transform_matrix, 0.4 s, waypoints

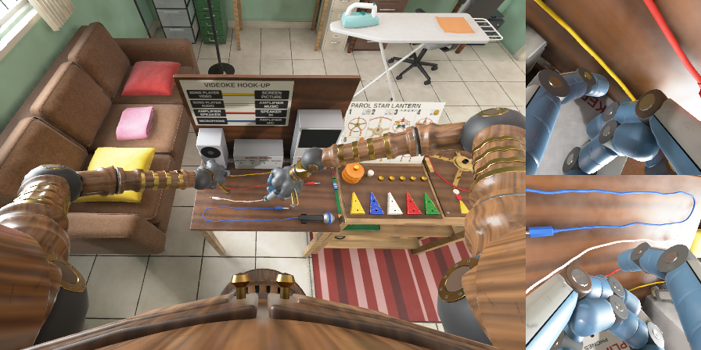R 499 -29 146, -4 49 -87, 64 68 35, 0, tips 0 21 146, 20 0 178, 0 -24 106, -20 0 179. L 683 225 19, 59 -4 -81, -81 -2 -59, 0, tips 0 -21 147, 20 0 179, 0 24 107, -20 1 178. Base. Head 0 60. Camera 105 0 1009, 49 0 -87, 0 -100 0
right matrix: -0.770 0.637 -0.040 0.499 0.541 0.685 0.488 -0.029 0.339 0.354 -0.872 0.146; gripper: 0.000; thumb: 0.000 0.021 0.146; index: 0.020 0.000 0.178; middle: 0.000 -0.024 0.106; ring: -0.020 0.000 0.179
left matrix: -0.007 -0.810 0.587 0.683 -0.999 -0.022 -0.043 0.225 0.048 -0.586 -0.809 0.019; gripper: 0.000; thumb: 0.000 -0.021 0.147; index: 0.020 0.000 0.179; middle: 0.000 0.024 0.107; ring: -0.020 0.001 0.178
base: 0.000 0.000 0.000
head: 0.000 1.050

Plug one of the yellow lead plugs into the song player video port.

right matrix: -0.770 0.637 -0.040 0.499 0.542 0.685 0.488 -0.028 0.338 0.354 -0.872 0.147; thumb: 0.000 0.028 0.139; middle: 0.000 -0.026 0.113
left matrix: -0.006 -0.810 0.587 0.642 -0.999 -0.024 -0.043 0.226 0.049 -0.586 -0.809 0.019; thumb: 0.000 -0.029 0.136; index: 0.020 -0.001 0.179; middle: 0.000 0.025 0.113; ring: -0.021 -0.001 0.180
head: 0.003 1.050
